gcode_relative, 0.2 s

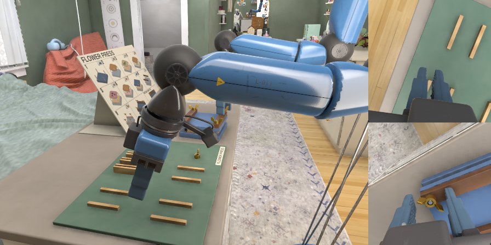R 447 -214 72, 0 0 -100, 30 95 0, 46. L 540 310 84, 34 7 -94, 20 -98 0, 11. Base. Camera 354 680 362, 24 -90 -36, -97 -25 -2

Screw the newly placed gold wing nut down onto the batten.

T1 G91 G1 X0.4 Y-0.3 Z-0.2 A0.0 B0.0 C0.0 S10.6
